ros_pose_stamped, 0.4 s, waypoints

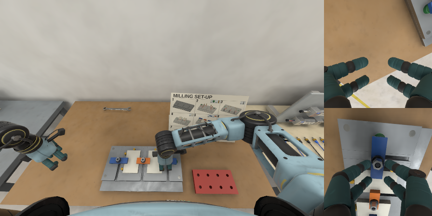R 279 -11 83, 0 0 -100, -100 -8 0, 24, tips 19 -20 131, 19 20 131, -19 20 131, -19 -20 131. L 273 450 161, 0 1 -100, -58 -82 -1, 29, tips 19 23 109, 19 -23 109, -19 -23 109, -19 23 109. Base. Head 0 50. Camera 130 2 668, 65 0 -76, 0 -100 0
right_pose: {position: {x: 0.2794, y: -0.0112, z: 0.0831}, orientation: {x: -0.734, y: 0.680, z: -0.002, w: 0.001}}
right_gripper: {position: 0.0236}
right_thumb: {thumb_x: 0.0187, thumb_y: -0.0197, thumb_z: 0.1309}
right_index: {index_x: 0.0186, index_y: 0.0201, index_z: 0.1306}
right_middle: {middle_x: -0.0186, middle_y: 0.0195, middle_z: 0.1309}
right_ring: {ring_x: -0.0186, ring_y: -0.0201, ring_z: 0.1310}
left_pose: {position: {x: 0.2731, y: 0.4505, z: 0.1614}, orientation: {x: -0.953, y: 0.302, z: -0.001, w: 0.003}}
left_gripper: {position: 0.0291}
left_thumb: {thumb_x: 0.0186, thumb_y: 0.0227, thumb_z: 0.1086}
left_index: {index_x: 0.0186, index_y: -0.0226, index_z: 0.1087}
left_middle: {middle_x: -0.0186, middle_y: -0.0229, middle_z: 0.1089}
left_ring: {ring_x: -0.0186, ring_y: 0.0235, ring_z: 0.1090}
base: {forward: 0.0000, left: 0.0000, turn_left: 0.000}
head: {pan: -0.001, tilt: 0.868}

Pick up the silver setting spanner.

right_pose: {position: {x: 0.2635, y: -0.0232, z: 0.0839}, orientation: {x: -0.983, y: 0.182, z: 0.002, w: -0.002}}
right_gripper: {position: 0.0235}
right_thumb: {thumb_x: 0.0187, thumb_y: -0.0191, thumb_z: 0.1309}
right_middle: {middle_x: -0.0186, middle_y: 0.0197, middle_z: 0.1310}
right_ring: {ring_x: -0.0186, ring_y: -0.0202, ring_z: 0.1309}
left_pose: {position: {x: 0.2732, y: 0.4505, z: 0.1614}, orientation: {x: -0.953, y: 0.302, z: -0.001, w: 0.003}}
left_gripper: {position: 0.0295}
left_thumb: {thumb_x: 0.0186, thumb_y: 0.0234, thumb_z: 0.1085}
left_index: {index_x: 0.0186, index_y: -0.0233, index_z: 0.1087}
left_middle: {middle_x: -0.0186, middle_y: -0.0227, middle_z: 0.1090}
left_ring: {ring_x: -0.0186, ring_y: 0.0239, ring_z: 0.1085}
base: {forward: 0.0000, left: 0.0001, turn_left: -0.001}
